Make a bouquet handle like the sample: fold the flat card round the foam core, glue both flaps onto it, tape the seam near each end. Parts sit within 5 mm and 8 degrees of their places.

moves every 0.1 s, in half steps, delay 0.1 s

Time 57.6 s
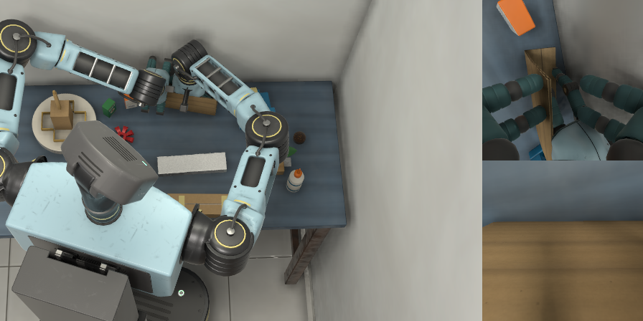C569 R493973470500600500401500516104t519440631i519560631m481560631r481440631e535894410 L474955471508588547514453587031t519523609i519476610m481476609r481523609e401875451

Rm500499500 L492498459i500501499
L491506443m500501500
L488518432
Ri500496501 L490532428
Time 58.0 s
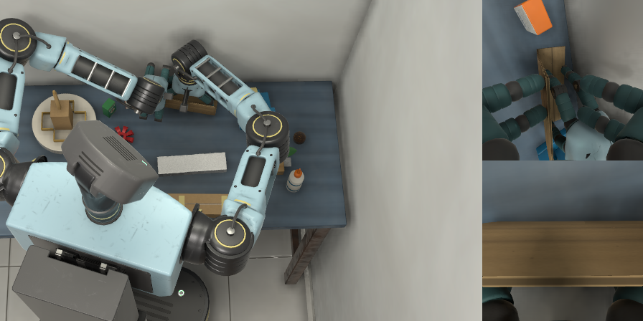C569 R493973470500600500401500516104t519440631i519560631m481560631r481440631e535895410 L473956464508588547514452587030t519523609i519477609m481477610r481523609e401875451

Rm500499501 L489546431
R499518496 L491558437m500501499e526532498
R499506496 L493572453m500500499
R499492496r500505501 L496578471497500500500
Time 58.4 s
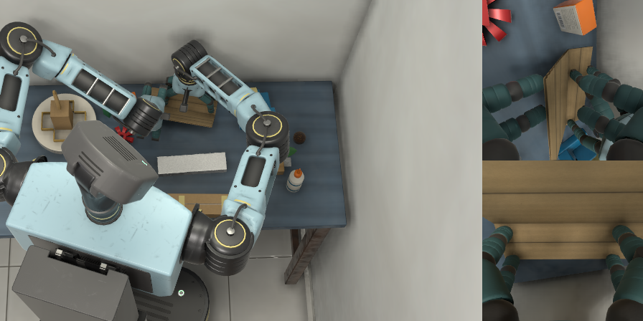C569 R493973470500600500401500516104t519440631i519560631m481560631r481440631e535894410 L471963454507588547514452587030t519523609i519477609m481477609r481523609e404879451

R506474495500498500500 L498574487494500499500
R516458491t500507500i500492500m500494500r500508500 L498560497493500500500
R526446481t500511499i500489499m500489499r500511499 L499536498493500500500
R530448470t500510499i500490499m500490499r500510499 L499518498
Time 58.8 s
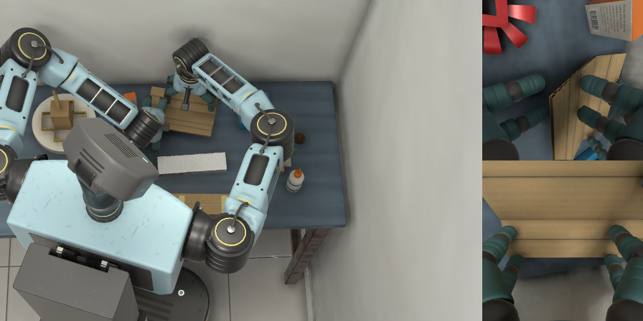C569 R495968469500600500401500515089t519448632i519552631m481555632r481448632e539892410 L471974453507589544514455588030t519523609i519477609m481477609r481523609e406885451

R525462457512500499500t500510499i500489499m500490499r500510499e563468474
R516478447522500496500t500505500i500495500m500489500r500505500
R505496442531500495500t500505500i500494500m500494500r500505500
R496508446534500495500t500504500m500494500r500504500
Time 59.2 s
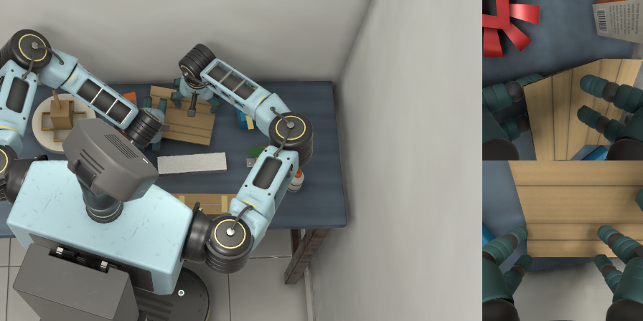C569 R498963463502600510401500515070t519457631i519543631m481543631r481456631e549887405 L471974453507590543514456589030t519523609i519477609m481477609r481523609e405886450

R493510460525500497500t500512499i500483499m500484499r500517499
Rt500501500i500498500m500498500r500502500
Rt500499500
hold
